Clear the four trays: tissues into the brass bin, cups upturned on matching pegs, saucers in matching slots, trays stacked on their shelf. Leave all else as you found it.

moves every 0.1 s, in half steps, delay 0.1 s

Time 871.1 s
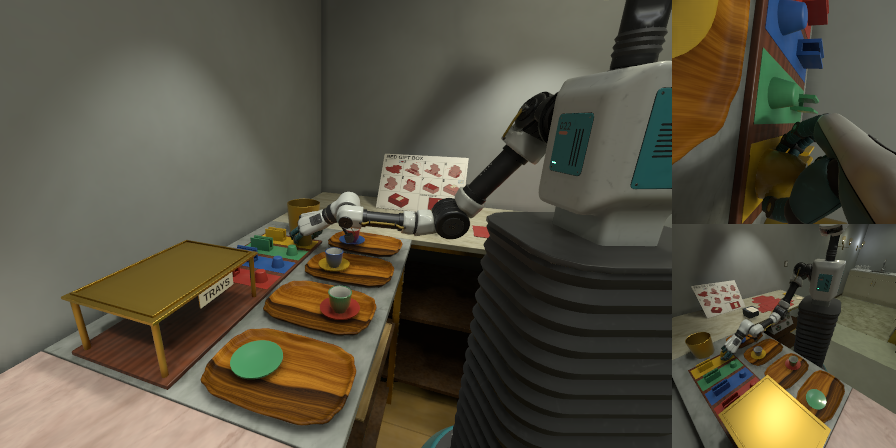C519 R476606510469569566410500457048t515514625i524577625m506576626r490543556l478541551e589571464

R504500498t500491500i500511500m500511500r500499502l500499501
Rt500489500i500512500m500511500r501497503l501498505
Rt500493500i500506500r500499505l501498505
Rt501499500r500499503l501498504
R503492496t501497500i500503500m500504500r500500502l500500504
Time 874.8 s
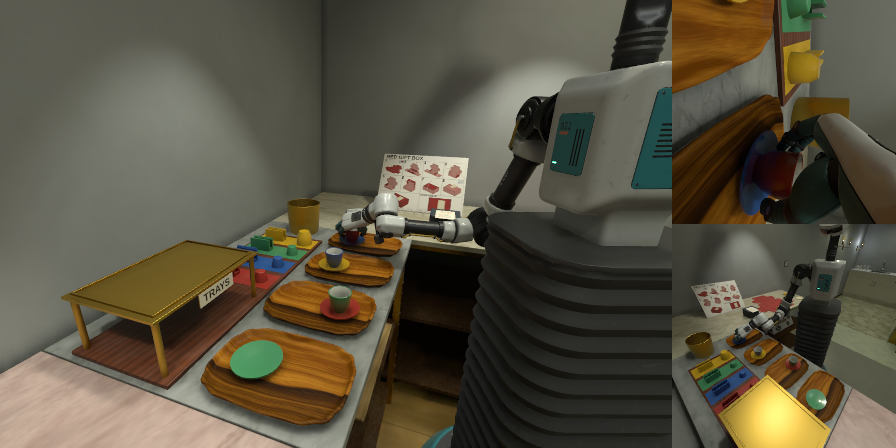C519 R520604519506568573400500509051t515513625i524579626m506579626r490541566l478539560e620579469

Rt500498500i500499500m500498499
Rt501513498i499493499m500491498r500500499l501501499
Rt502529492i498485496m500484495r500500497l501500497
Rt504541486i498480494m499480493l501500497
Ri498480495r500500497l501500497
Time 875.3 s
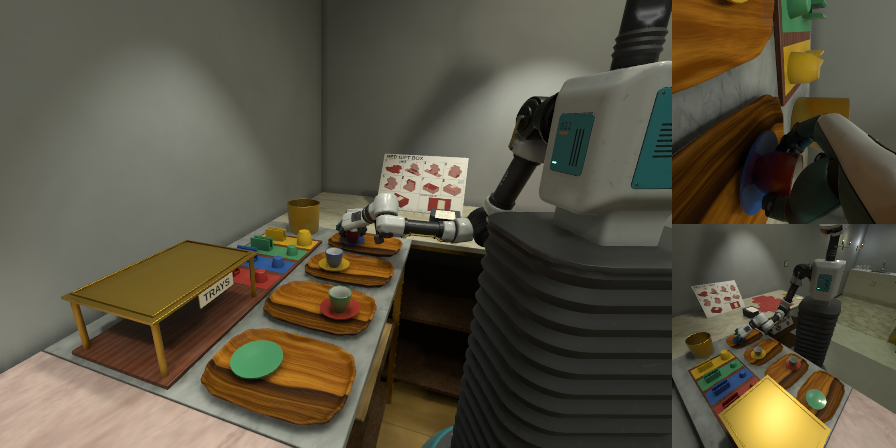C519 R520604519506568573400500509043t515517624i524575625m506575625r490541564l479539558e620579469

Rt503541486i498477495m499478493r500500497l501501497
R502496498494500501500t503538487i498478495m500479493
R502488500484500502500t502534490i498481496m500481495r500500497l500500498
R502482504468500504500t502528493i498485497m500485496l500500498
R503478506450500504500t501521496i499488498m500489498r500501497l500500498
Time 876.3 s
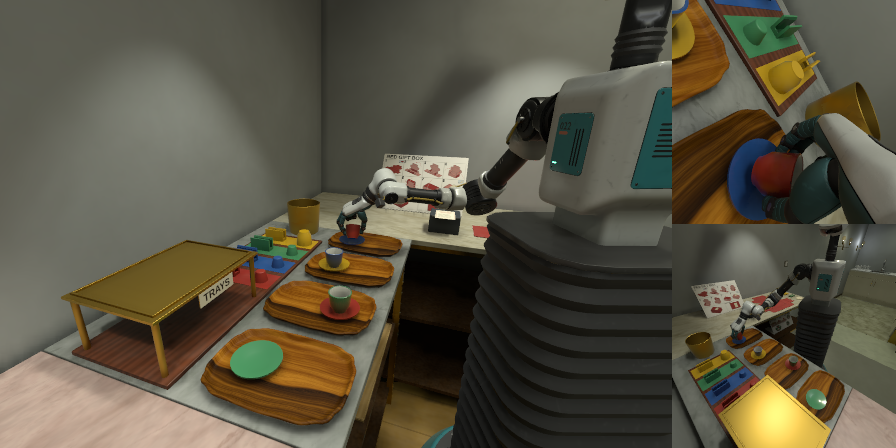C519 R520601519502598520400500508045t515515624i524574625m506575625r490542557l479541551e624563497

R507498509432502507500t503535490i498483496m500483495r500501500
R507498511434502506500
R507502511436502506500t503534491r500501499
R505506511438502508500t503532491m499484495l500500499
R505510507442502507500t502529493i499485497m500486496
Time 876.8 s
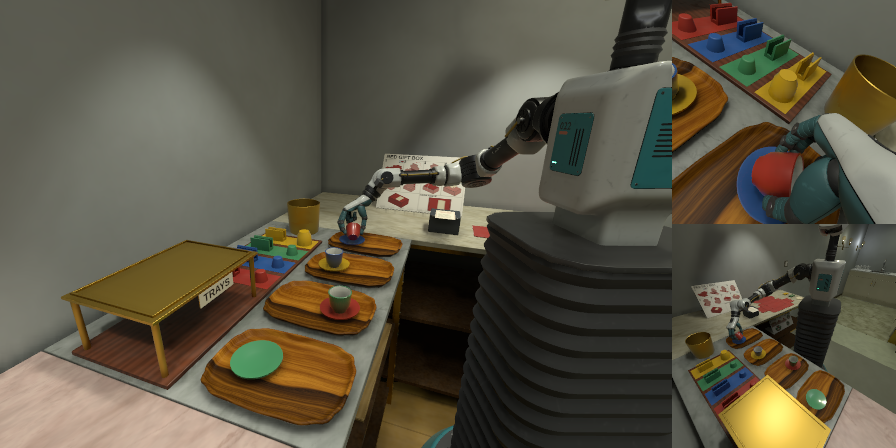C519 R520602520498593464400501508043t515516624i523574625m506574625r490543556l478542551e624544512

R506514501450500506500t502526495i499487498m500488497
R506514497464500504500t502523496i499488498m500489497
R505508495476500503500t502520496i499490498m500490497
R507502495t502517497i499491498m500492498
Rt501515497i499492498
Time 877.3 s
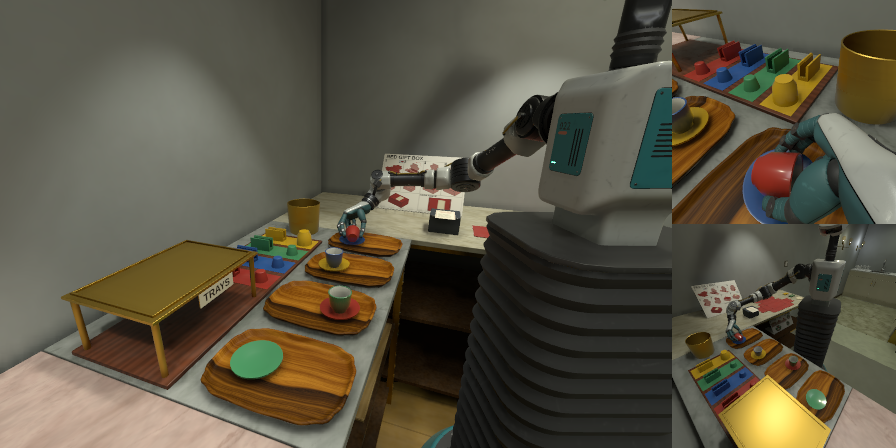C519 R519605520495576435400500508044t515516624i524574626m506574626r490543556l478542551e616546509

Rt501520497i499490499m500491498
Rt502526495i498487498m499488497
Rt503531493i498485497m499485496
Rt502529493
Rt501520496i499489498m500490497
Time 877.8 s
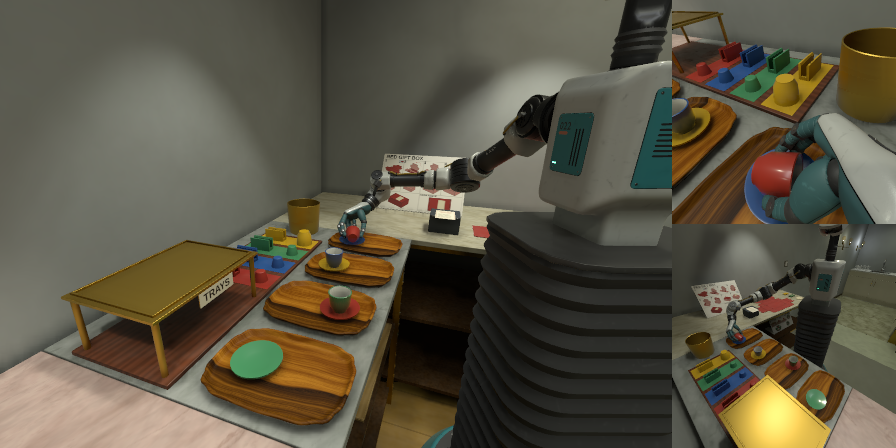C519 R520605520495575434400500507043t515516624i524574626m506574626r490543556l478542551e615547509

Rt500506499i500497499m500497499
Rt500499500i500502500m500502500
Rt500497500i500504500m500504500
Rt500495500i500506500m500507500
R506498497t500487500i499514500m500513500r500499502l500499501
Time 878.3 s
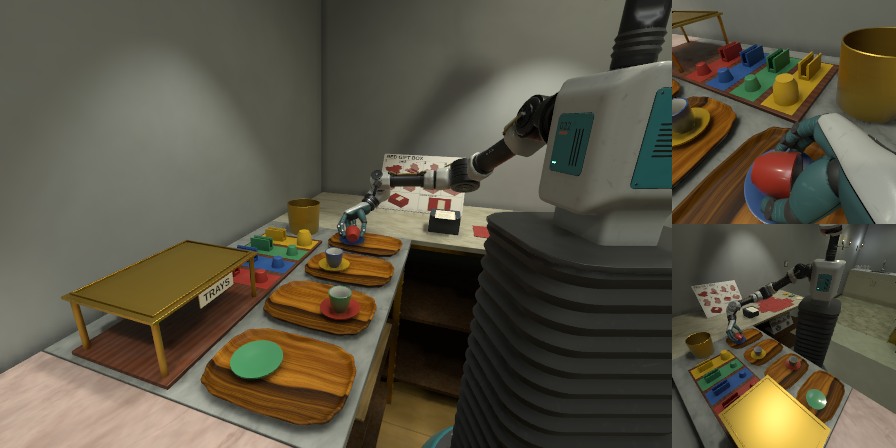C519 R520605520495575435400500508049t515513624i524577626m506578626r490543556l478542551e615547509

Rt500492500i499511500m500510499r500498506l501498505
Rt500497500r500499504l501499504
Ri500501500r500497504l501499506
Ri500499500r500499505
Rl500499504
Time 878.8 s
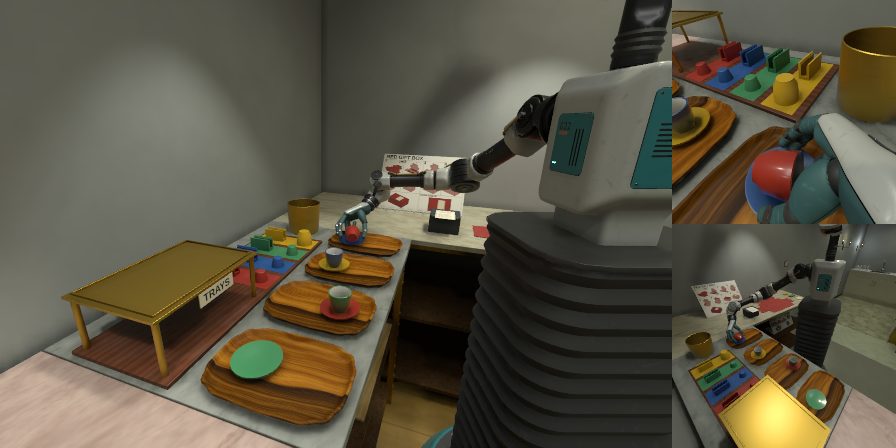C519 R520606520495575435400500508069t515505624i523589626m506588625r490540562l479539557e615547509

R508494499504502501500r500501503l500500502
R508494497512502500500
R508492497524502499500r500500501
R505490495542502497500
R505490493558502495500
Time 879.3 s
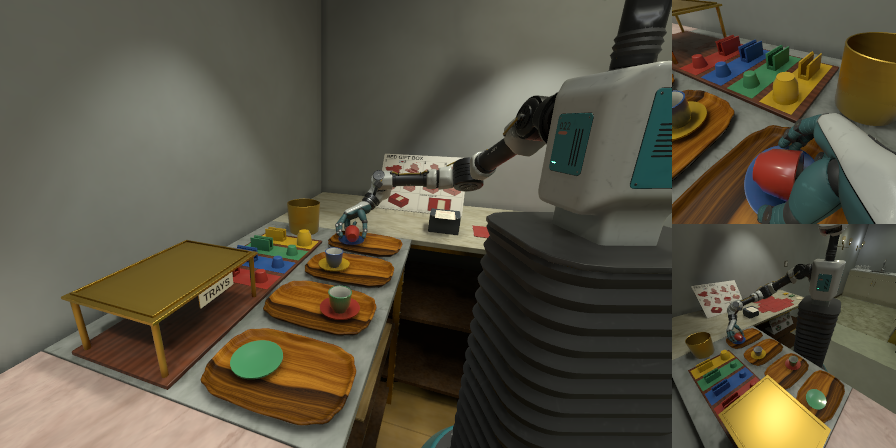C519 R520605520495582443400500508068t515505624i523588626m506589625r490540566l478539560e618546510

R505490489564500494500
R502490488564500494500
R502494488564500496500
R503496490564500496500
R503498490568500495500
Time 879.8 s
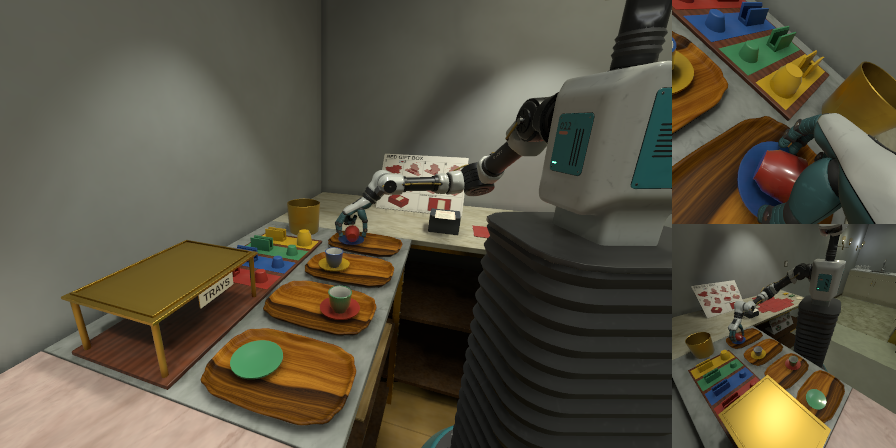C519 R520604519499600493400500508068t515505624i523588626m506589625r490540566l478539560e625550508

R500500488572502495500
R500504488572500493500
R502506488572500493500
R502508488570500493500
R502510488568500493500
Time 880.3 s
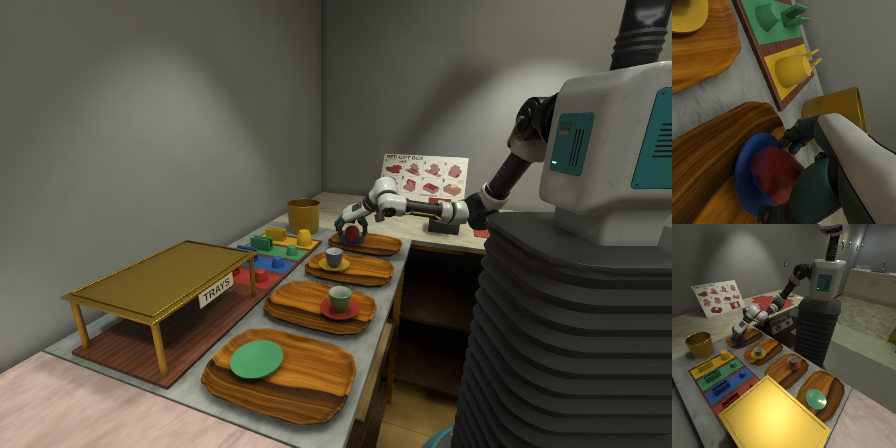C519 R520604519504586550400499509068t515505624i523588626m506589625r490540566l478539560e622571485

R501508490554498493500
R501508492538498495500
R501504496520498498500
hold
hold
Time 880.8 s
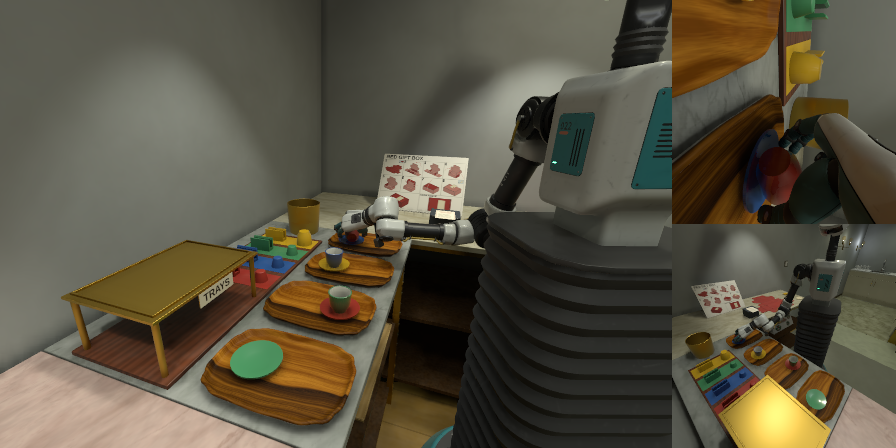C519 R520604519506565576400500508068t515505624i523588626m506589625r490540566l478539560e620580468

hold
Rt500510500i500492500m500490500
R502502498t500512500i500489500m500488500
Rt500511500i500489500m500488500
Rt500503500i500499500m500499500
Rt501516498i500494499m500493499r500500498l501500498
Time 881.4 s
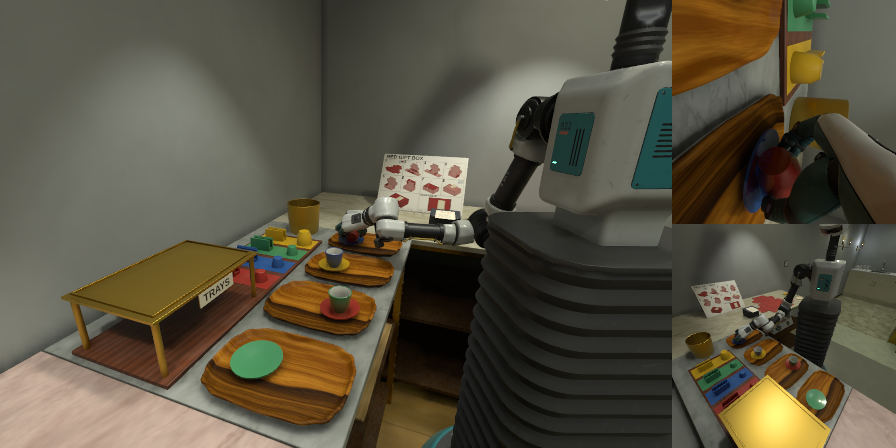C519 R520605519506565576400500508048t515515625i523578626m506578625r490540566l478539560e620580468

Rt502532492i499487497m500486496r500500497
Rt503540487i498480496m500480494r500500497l501500497
Rt503538487i498481496m500480493r500500497
Rt504541485i498477494m499476492r500500497l501500497
Ri498477495r500500497
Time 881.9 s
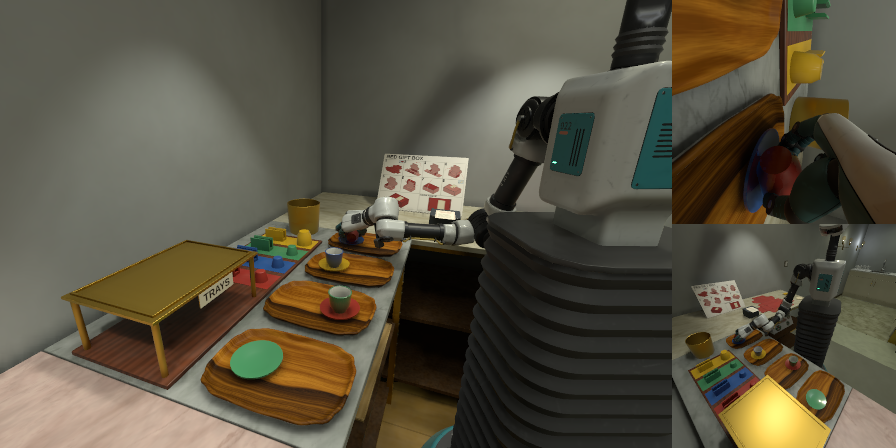C519 R520605519506565576400500508044t515518624i524577625m506578625r490540562l479539557e620580468

Rt503538487i498479495m499478493r500500497l500500498
R501494496t502533490i498482497m500481495r500501497l500500498
R501486496t502529492i498485497m500484496l500500498
R502470498t501525494i499488498m500486497r500501498l500501498
R500454498498502502500t501521495i499489498m500488497
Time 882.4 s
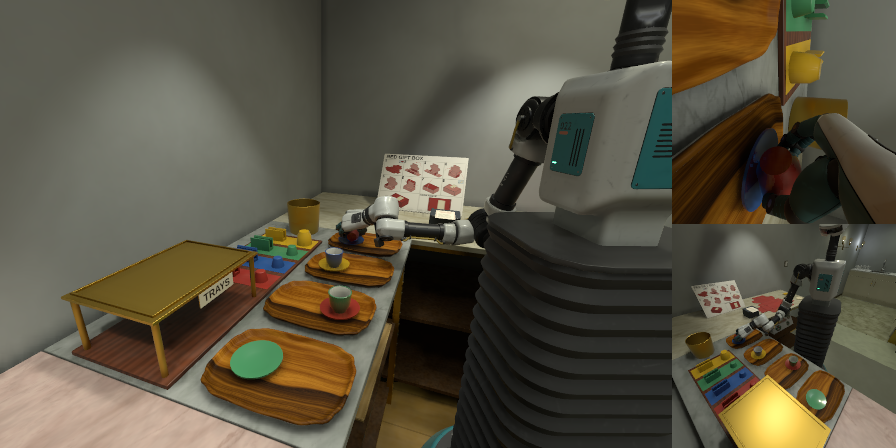C519 R520604519506565576400500508044t516518625i524576625m506577625r490541558l479539553e620580468

R492448497489506507500t501520496i499490498r499501499l500501499
R481454496476512515500t500519496l500501499
R471466498463518523500t501526494i499488498m500486496r500501499
R466476498453524530500t502533491i498485497m500483495r500502499
R464478501450526533500t503537488i498482496m500481494l500501500
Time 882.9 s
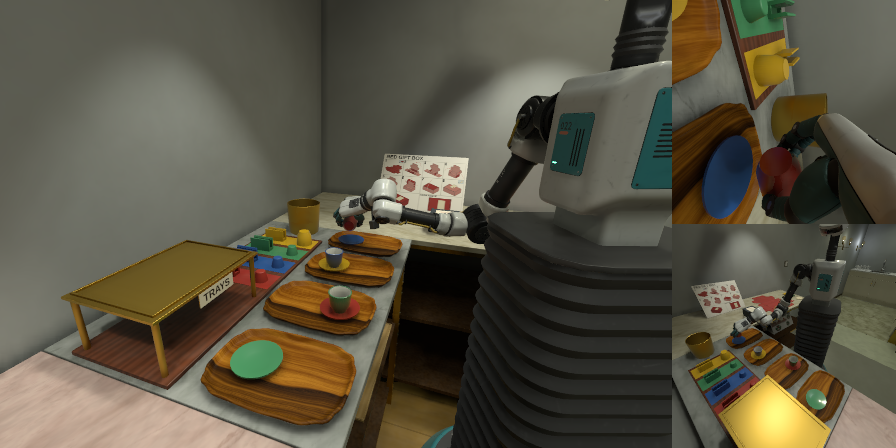C519 R516594519505576565402492516045t516517624i524576625m506577625r490542556l478541551e615577473

R464480501450526533500t503538488
R464480501448524535500t502537488
R466484498448524535500t502536489i498483496
R466484500450526535500t502533490i498484497m499482495
R466488498450526533500t502531491i498486497m499484495
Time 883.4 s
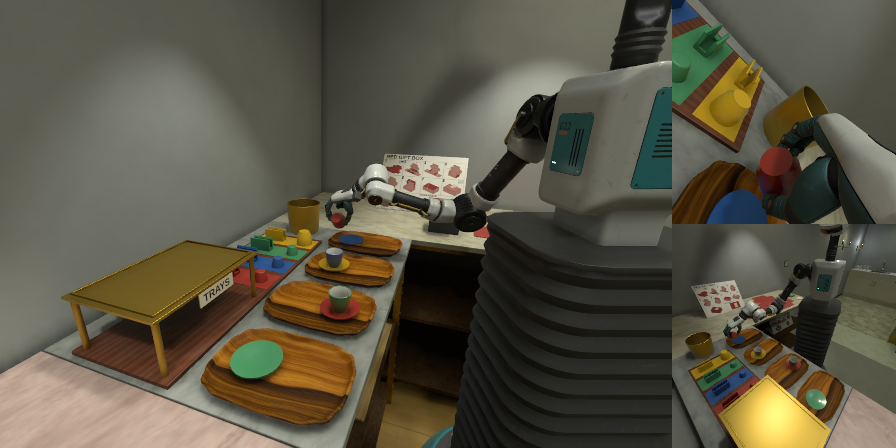C519 R506590518489596525413479544044t516517624i524576625m506577625r490543556l478542551e610571482

R466490498448524533500t501528493i498487498m500485496
R466492498448524533500t501526494i499488498m500486497
R468492500448526535500
R468494498448526535500t501525494i499488498
R469496498452524532500t501524494i499489498m500487496
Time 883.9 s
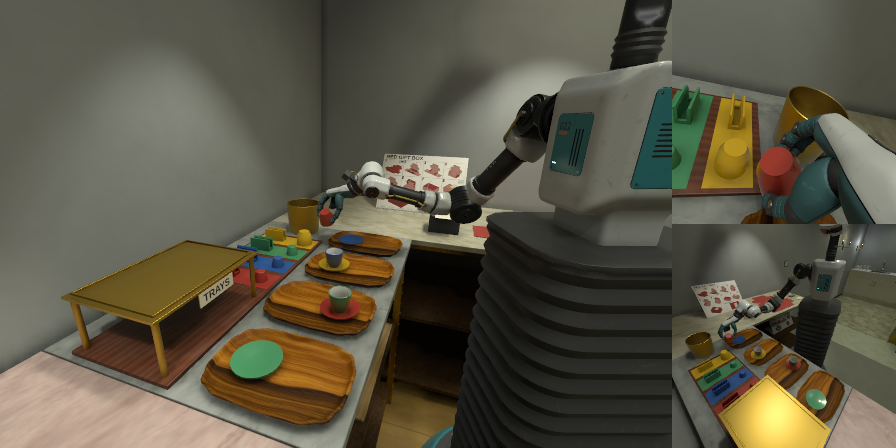C519 R495587517463592487432483571045t516517624i524576625m506577625r490543556l478542551e609567489

R469496498453524530500t501525494i499488498m500486496
R475498497461520525500t501529493i498486498m500484496
R483498496472514518500t502532491i498485497m500483495
R493500495483508510500
hold
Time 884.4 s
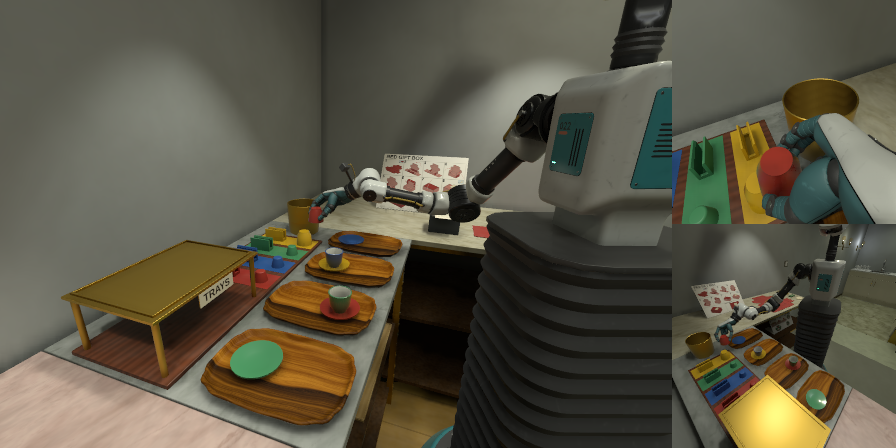C519 R487586516439571465449498586044t516517624i524576625m506577625r490543556l478542551e608566489

R503500496t502531492
hold
hold
Rt501529493i499487498m500485496 B501503502
Rt501528493 B506513508
Ri498488498 B511526516
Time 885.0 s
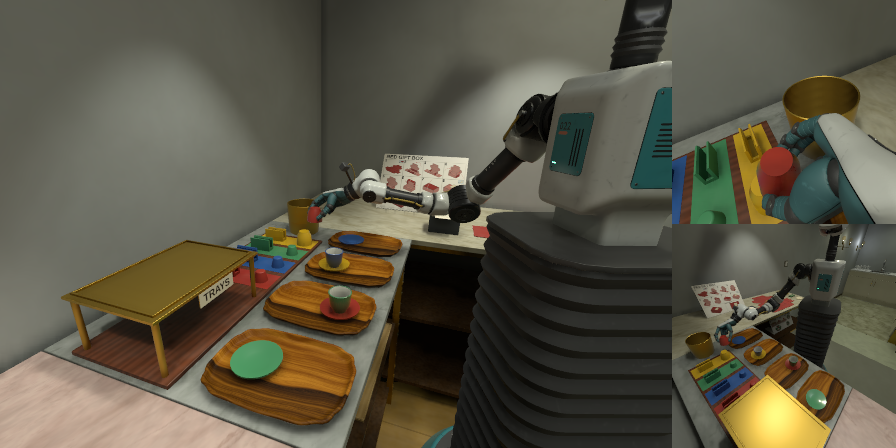C519 R486586516437569463450500587044t515517624i524576625m506577625r490543556l478542551e608566488

Rt502527494m499486496 B517539523
B521548529
Rt502526494m500486496 B523553532
B522553532
Rt501528493 B521550530
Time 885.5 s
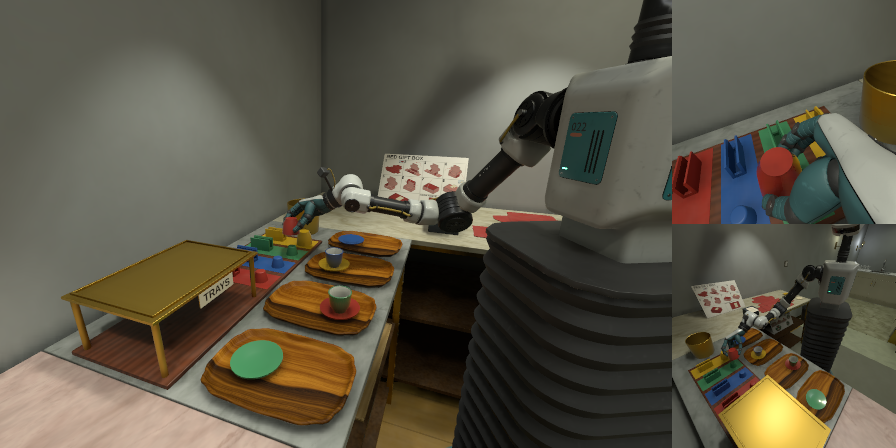C519 R466585479441569458442500582045t515517624i523576626m506577625r490543556l478542551e591567463

Rt502529492i499487497m500485495 B518542526
Rt502530492 B513530519
Ri499486497m500484495 B507518511
Rt502532491
hold
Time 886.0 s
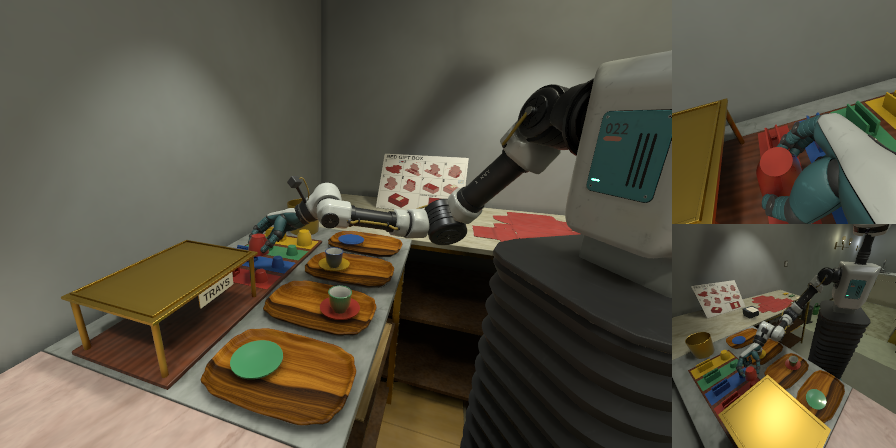C519 R452586444445569453436500576044t515517624i524575625m506577625r490543556l478542551e577566440

hold
hold
Rt502531492
hold
R503498496500500502500t502530493i498487498m499485496
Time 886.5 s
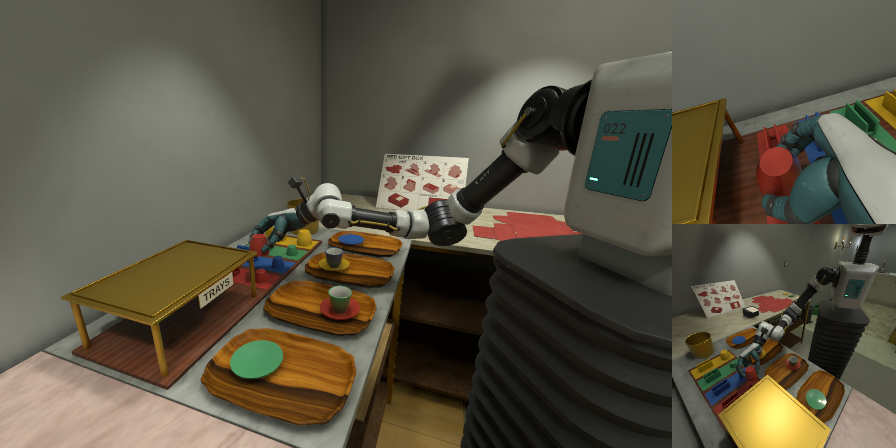C519 R452586445445569453436500576044t515517624i524575625m507577625r490543556l478542551e577566440

Rt502529493i498488498
Rt502528493
Rt502527493m500486496
hold
R505510495t502529493m500485496
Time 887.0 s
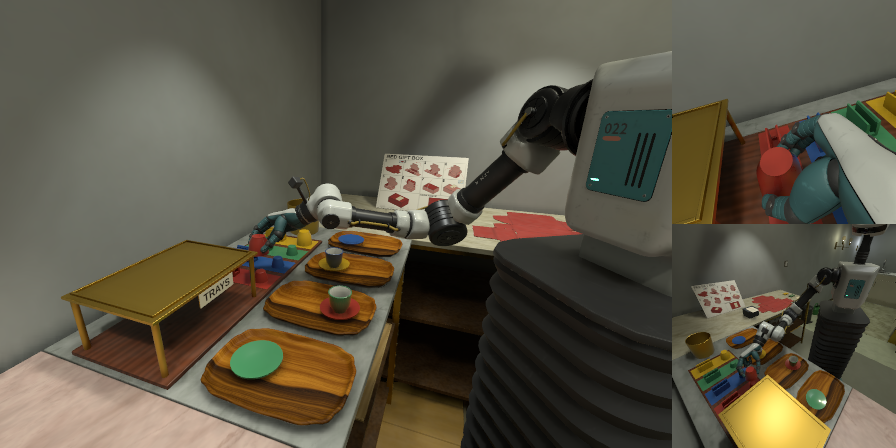C519 R452586445444568453436500576045t516517624i524576625m506577625r490543556l478542551e577566440

R507542493t502530492i499487497
R507568493
R507570493
R505558495
R505550495
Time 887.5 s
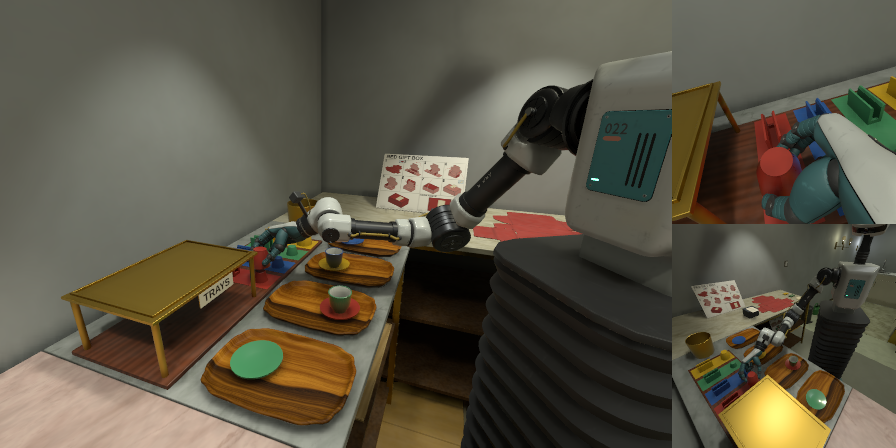C519 R453596445444569453435500576044t516517624i524576625m506577625r490543556l478542551e578569436

R504542498t502531492i498486498m500484496
R504530498
R504518498
hold
R506502497t501529492i499487497m500485495
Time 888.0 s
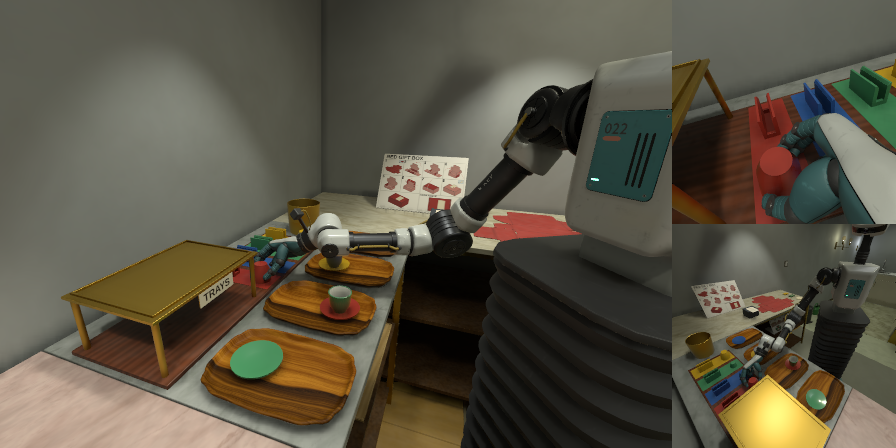C519 R453606444444568453435500576044t516517624i524576626m506577625r490543556l478542551e578571432

Rt501528493m500485496
hold
Rt501524495i498490499m500488497
Rt500510499i499496500m500495499
R504502498t500499500i500501500m500501500
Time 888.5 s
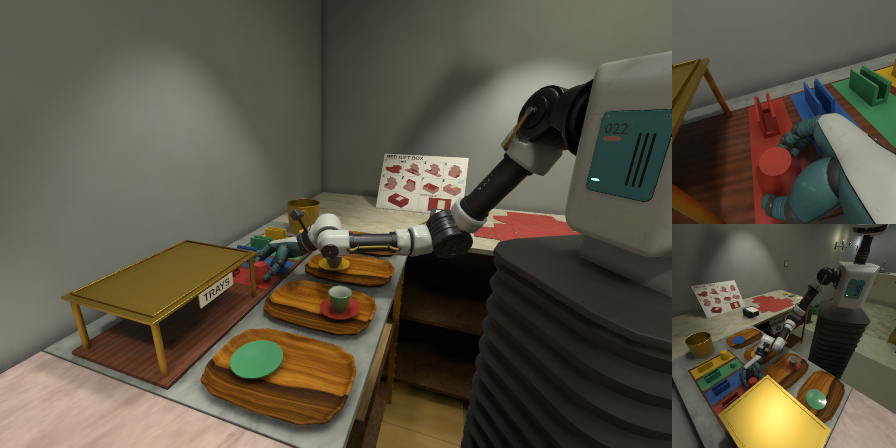C519 R453606444444568453436500576045t516517624i524576625m507577625r490543556l478542551e578571432

Rt500498500i500502500m500503500
R503502496t500496500i500504500m500504500
Rt500488500i500513500m500513500r500498503l501498502
Rt499490500i500510500m500509500r500499503l500499503
Rt499495500r500498506l501498505
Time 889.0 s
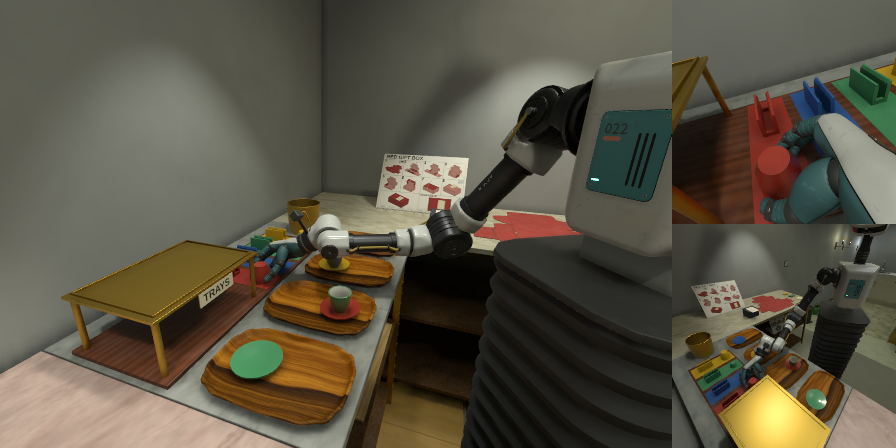C519 R453607445444569453436500577058t516510625i524583626m507584625r490543557l478541552e578571432

Rr500499504l500500504
Rl500500502
R505498495r500500502l500500502
Rr500500502
Rr500500502
Rr500500502l501500501
hold
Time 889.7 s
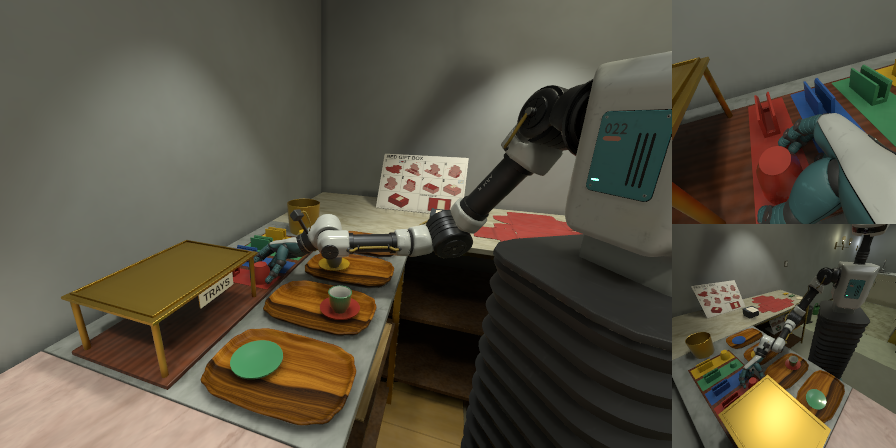C519 R453606444444568453436500576069t515505625i524588626m507589625r490541565l479540558e578571432

Rl500500501
R504494498t500497500i500504500m499503500r500499501l500499501
R504482498
R507462495500496500500
R513440492500492500500m500501500
R523424489500480500500
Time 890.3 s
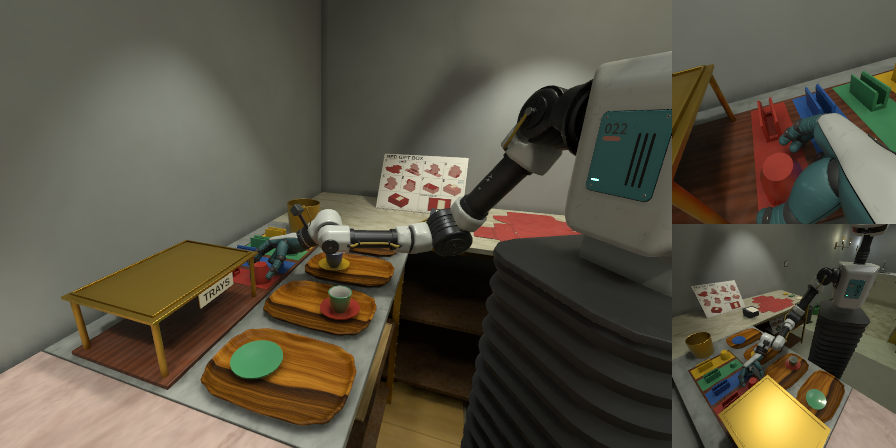C519 R453601444445568452434500576075t515502625i524592626m506592625r490540566l478539560e578570433

R539414477500462500500
R554422467500446498500
R563436460502438498500
R565456460500436500500
R563474458500436500500
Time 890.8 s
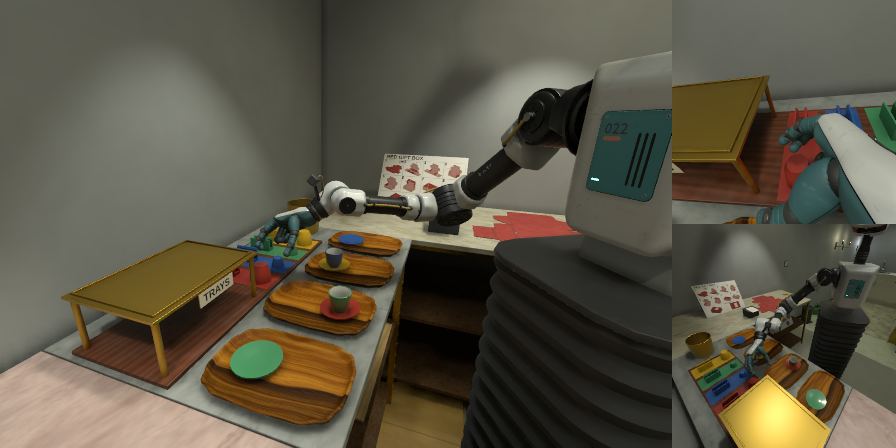C519 R465584437468569435411500545075t515502625i524592626m506592625r490540566l478539560e585558454

R561486460500436500500
R565494456500434500500
R567494455500430500500
R569496453498428500500
R570498451498426502500
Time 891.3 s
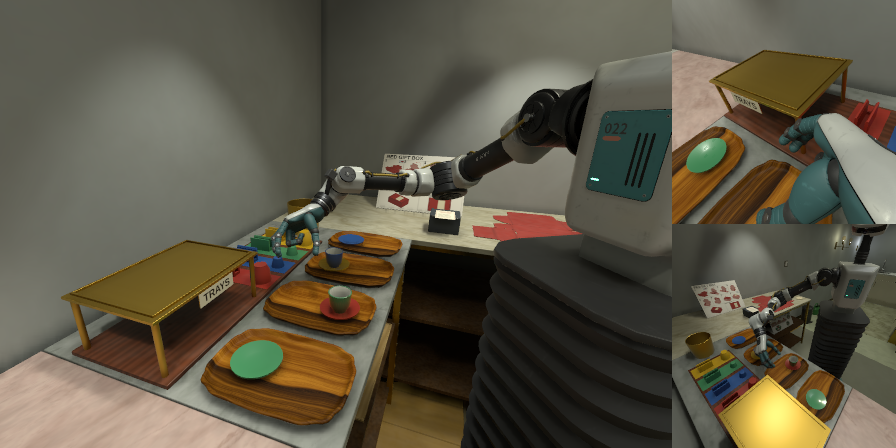C519 R482581426509569428401501489075t515502625i524592626m506592625r490540566l478539560e585543465

R570508449498428502500
R570516447500428500500
R568534447500430500500
R566548447500432500500
R555548457500444500500
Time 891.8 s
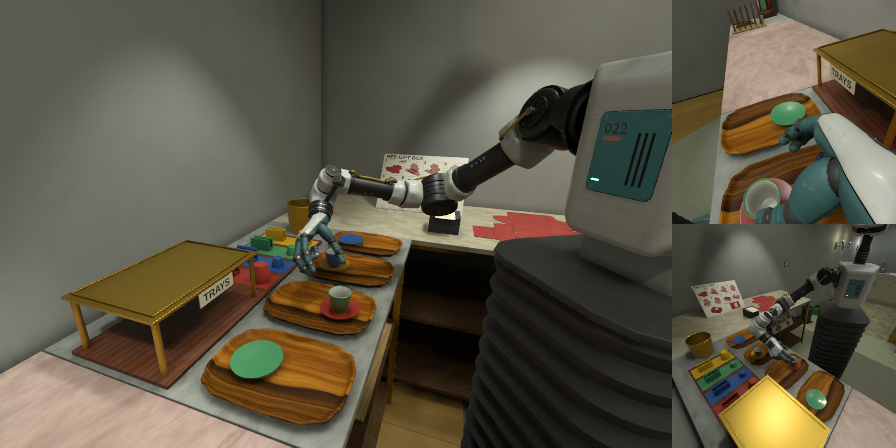C519 R500586414548569446425500433075t515502625i524592626m506592625r490540566l478539560e577551456

R538536469500462500500
R522520485500480500500
hold
hold
hold
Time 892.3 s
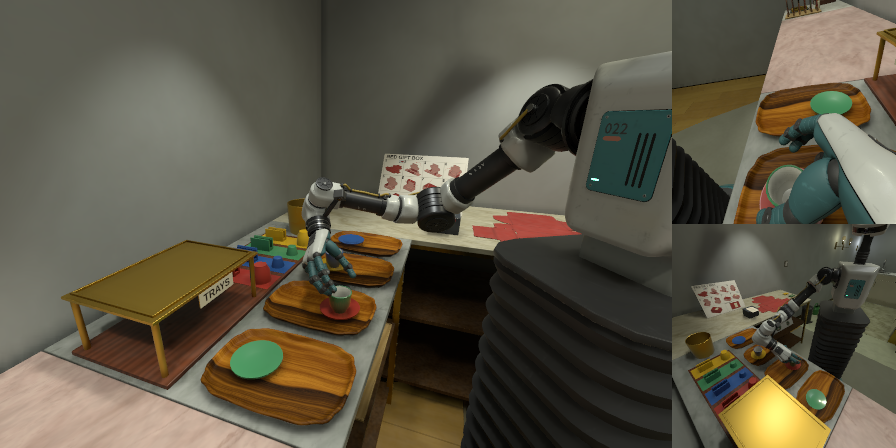C519 R507592410560568458444500417075t515502625i524592626m506592625r490540566l478539560e572559445

hold
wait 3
R502502498
hold
R504500498
hold
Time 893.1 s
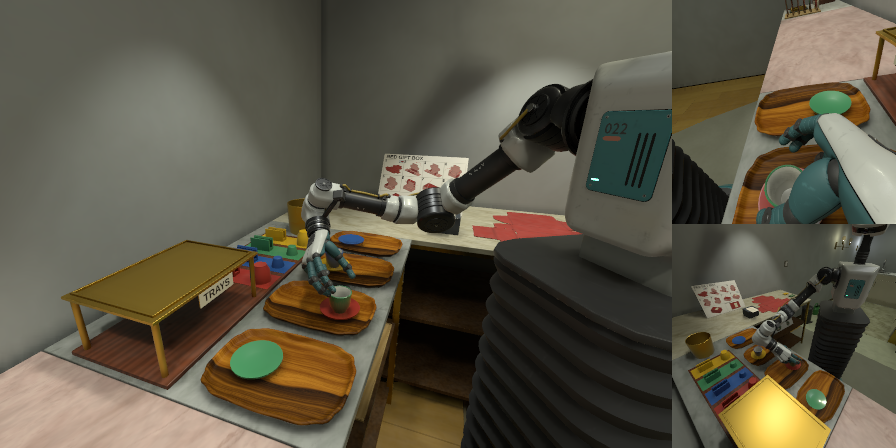C519 R507593410560568458443500418075t515502625i524592626m506592625r490540566l478539560e571559445

hold
R504518501
R502538502
R502548500
R504544500
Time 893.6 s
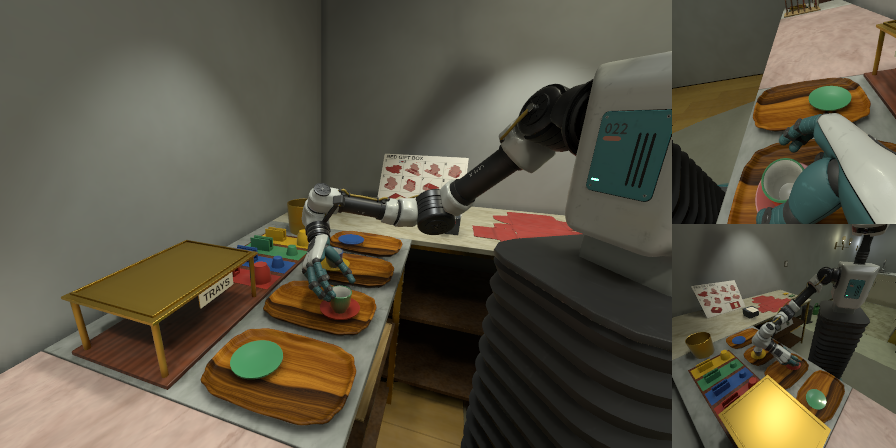C519 R506597410560568458443500418075t515502625i524592626m506592625r490540566l478539560e571560444

R506534499
R506522499
R504510498
hold
hold
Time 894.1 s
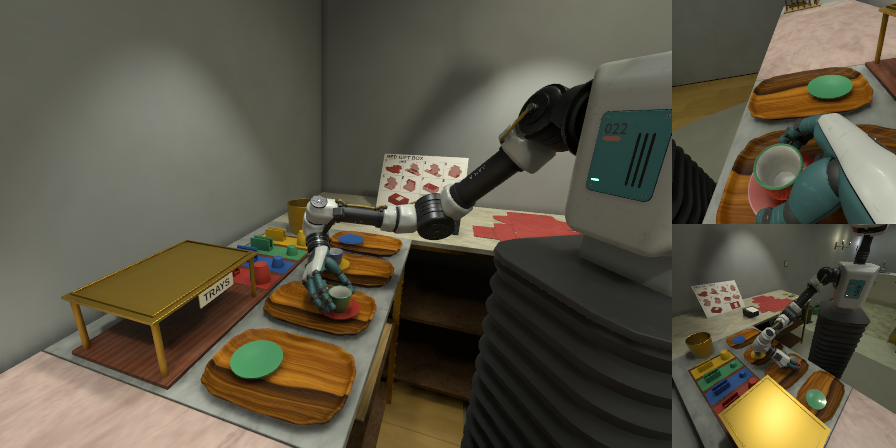C519 R506604410560568458443500418075t515502625i524592626m506592625r490540566l478539560e570562440

hold
Rt500510500i500490500m500488500
R504500500
Rt500509500i500490500m500488500
Rt500509500i500489500m500493500
R506500497t500509500i500494500m500495500
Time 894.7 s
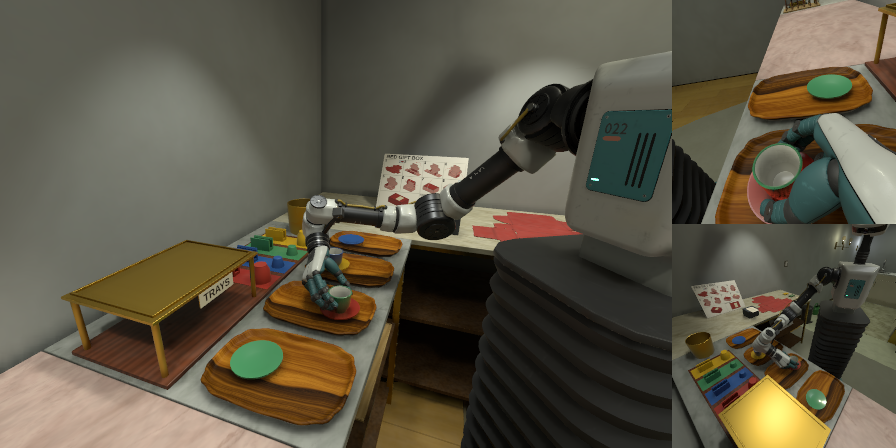C519 R506604411560568458443500418053t515512625i524581626m506579625r490540566l478539560e570562440

Ri500494500m500495500
Rt501512498i499492498m500493498r500500499l500500499
Rt502528493i498484496m500486495r500500497l501500497
Rt504540487i497479495m500481493
Ri498481495r500500497l501501497
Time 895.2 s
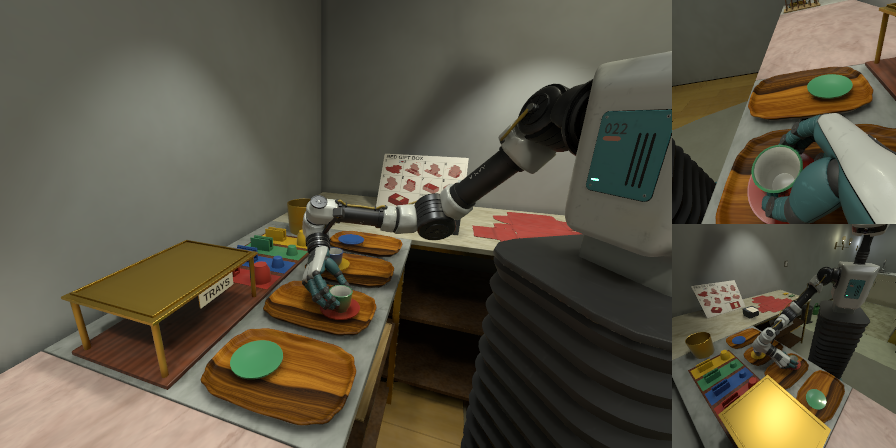C519 R507604410560568458443500418043t515516625i524575625m506575625r490540564l479539558e570562440

Rt504541485i498478494m499479493r500500497
R504494498505500505500t503537488i498479495m499480494r500500497l501500498
R504488498510500513500t502532491i498482496m499483495r500500497l500500498
R506482497520502528500t501527493i498485497m500485496r500500497l500500498
R508478497529502541500t501521495i498489498m500489497l500500498
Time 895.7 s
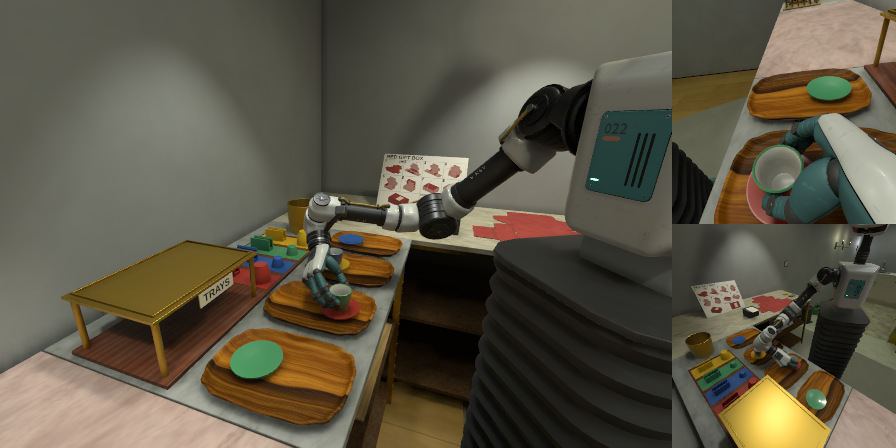C519 R506603410556573461443500418043t515516624i525574625m506574625r490540560l479540554e572562441

R511480495537500552500t500517497i498491499m500491498r500501498l500501498
R511490493539500556500t500515498i499492499m500492499
R511498491539500556500t501518497i499491498m500491498
R511502491539500558500t501522496i499490498m500490497r499501499l500501499
R513502490539500558500t502526495i499489498m500488497
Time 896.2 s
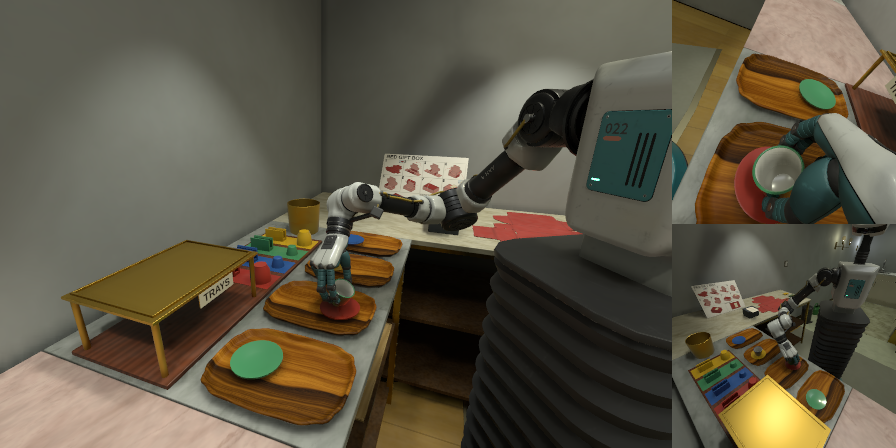C519 R507601410516598489443500418044t515515624i524574625m506574625r490541557l479541552e588561452

R513504488541500557500t502530493i498487497m500487496r500501499
R513506488541500557500t502530493i498486497m500486496r500502499
R511510489539498558500
R509514489537498554500t502528494
R507520491534500546500
